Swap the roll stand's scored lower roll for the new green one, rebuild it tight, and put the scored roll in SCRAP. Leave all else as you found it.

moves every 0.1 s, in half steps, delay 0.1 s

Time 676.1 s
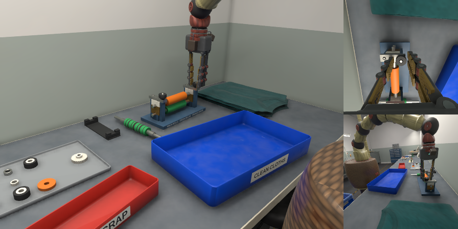C523 R524576513500600500583500445036e558468420

R499496496500382500480
R501496496500418500500
R501496496500458500500
hold
hold
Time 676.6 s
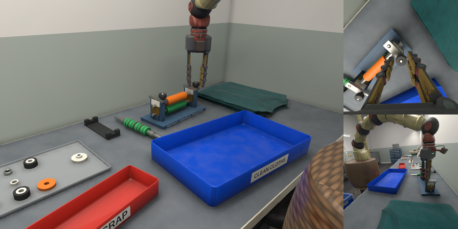C523 R524576513500600500599500513036e558469420

hold
hold
hold
hold
hold
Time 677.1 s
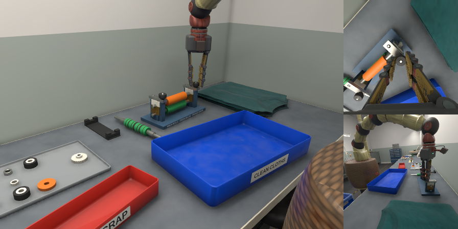C523 R524576513500600500599500513026e558469420

R499496496502548499500
R499496496502598499500
R499496496500626500500
R499496496500628500500
R499496496500630500500
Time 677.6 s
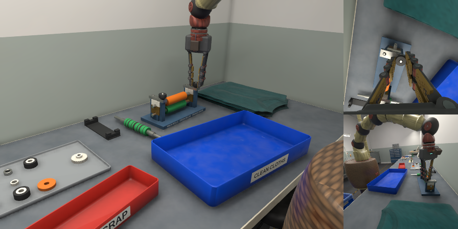C523 R524576513500600500587500451025e558469420

R499496496500630500500
R499496496500628500500
R499496496500628500500
R499496496500628500500
R499496496501630502500
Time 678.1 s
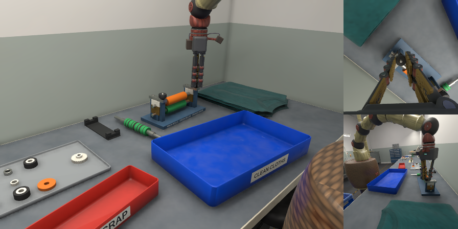C523 R525576513500600500494500400025e558469420

R499496496501630502500
R499496496500630500500
R499496496500628500500
R499496496500628500500
R499496496501628502500
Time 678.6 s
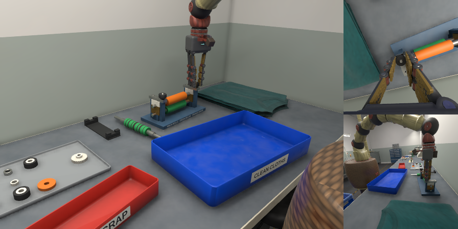C523 R525576513500600500408500461025e558469420

R499496496500630500500
R499496496500630500500
R499496496500628500500
R499496496500628500500
R499496496500628500500
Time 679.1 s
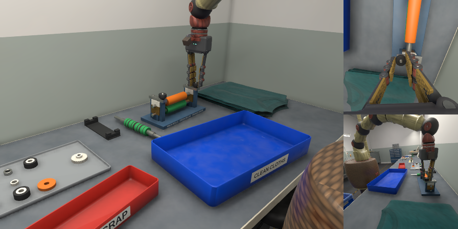C523 R525576513500600500433500574025e558469420

R499496496500628500500
R499496496500628500500
R499496496500630500500
R499496496500630500500
R499496496500630500500
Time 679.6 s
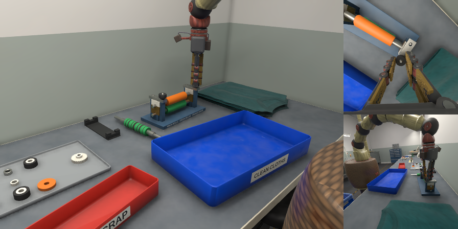C523 R524576513500600500525500597026e558469420

R501496496500622500500
R500496494500582500500
R500496494500538500500
hold
hold
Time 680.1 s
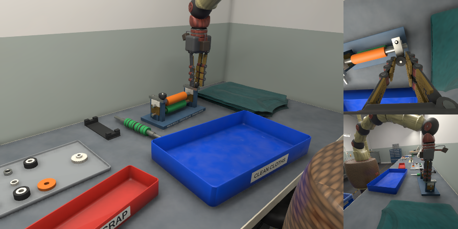C523 R524576513500600500581500559025e558469420

R499494496500502500517
hold
R499492496
hold
hold
R502496495
